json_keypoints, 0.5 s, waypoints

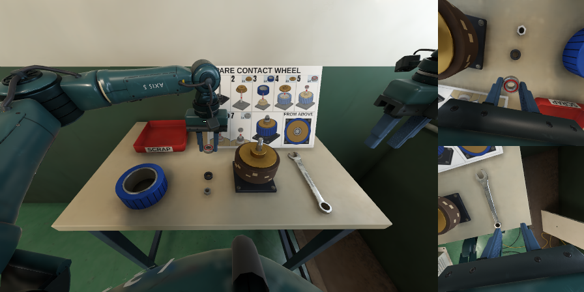R 408 -304 189, 0 0 -100, 14 -99 0, 40. L 458 95 82, -1 1 -100, -14 99 1, 34. Base. Head 8 40. Camera 114 12 382, 76 11 -64, 14 -99 0
{"right": {"points": [407.4, -303.9, 308.5, 403.5, -274.7, 188.4, 411.9, -334.2, 188.7]}, "left": {"points": [459.0, 94.4, 201.9, 454.2, 121.8, 82.1, 461.6, 68.2, 81.8]}, "base": [0.0, 0.0, 0.000], "head": [0.142, 0.698]}

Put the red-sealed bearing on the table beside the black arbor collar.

{"right": {"points": [407.2, -304.1, 308.6, 403.3, -274.8, 188.5, 411.6, -334.3, 188.8]}, "left": {"points": [458.6, 94.9, 137.0, 454.4, 118.2, 17.1, 460.8, 72.4, 16.9]}}
